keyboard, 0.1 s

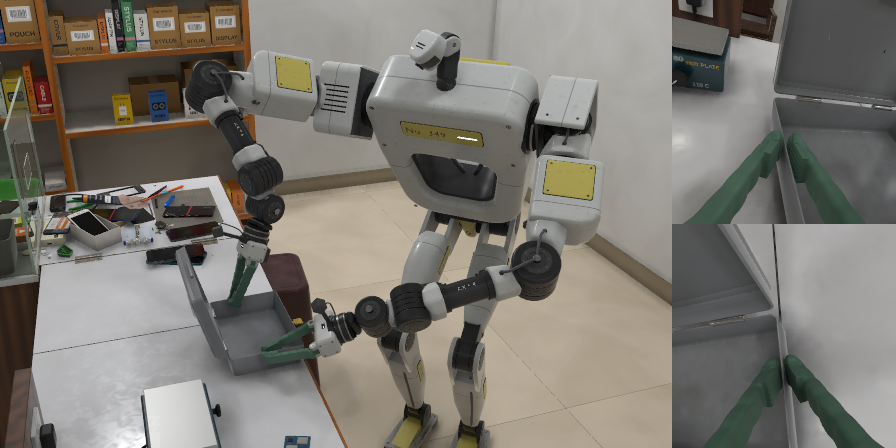R -257 943 1534, -32 89 -32, -37 19 91, 2. L -154 942 1309, -93 36 -3, -8 -11 99, 4. Camera 988, 0 43 90, 100 1 0

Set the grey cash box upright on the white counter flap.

R> r3 x2 L> r3 x4
